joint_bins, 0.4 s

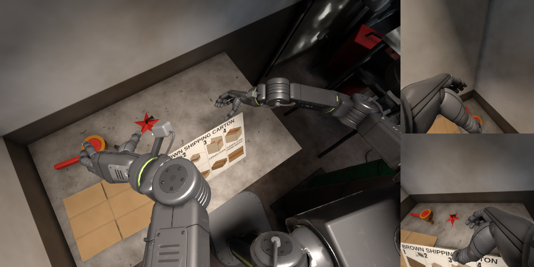R joints 62 17 -71 95 -126 59 -92, 503 130 1146, -28 66 -70, 95 10 -29, 56, tips 13 5 105, 18 74 105, 3 74 105, -10 75 102, -23 76 91. L joints 32 139 -23 140 -115 61 -26, 388 455 1409, 74 5 -67, 1 -100 -7, 81, tips 13 10 103, 18 -89 104, 3 -89 105, -11 -90 102, -24 -88 86. Torso joints 921. Base. Camera 222 360 1821, 30 -18 -94, -30 -95 8

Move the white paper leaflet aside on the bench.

129 75 115 46 157 111 73 182 128 128 128 128 128 128 128 128 128 128 128 128 128 128 128 128 128 128 128 128 128 128 255 128 128 128 128 128 128 128 128 128 128 128 128 128 128 128 128 128 128 128
